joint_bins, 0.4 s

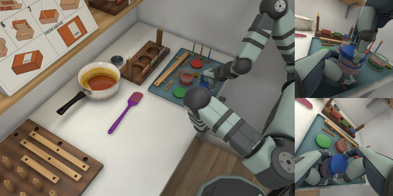R joints 139 12 48 137 68 6 52, 411 -165 81, -1 -2 -100, 86 -51 0, 56, tips 12 4 104, 20 72 105, 5 72 105, -8 36 47. L joints 106 -10 26 113 -44 58 2, 409 -160 27, 0 -92 -40, -100 0 -1, 60, tips 13 -4 105, 20 -77 106, 5 -78 105, -9 -36 48. Torso joints 697. Base. Camera 222 718 971, 32 -57 -76, -85 -52 3

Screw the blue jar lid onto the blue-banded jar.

126 127 127 128 128 130 130 129 128 128 128 128 128 128 128 128 128 128 128 128 128 128 128 128 128 128 128 144 128 128 128 128 128 128 128 128 128 128 128 128 128 128 128 128
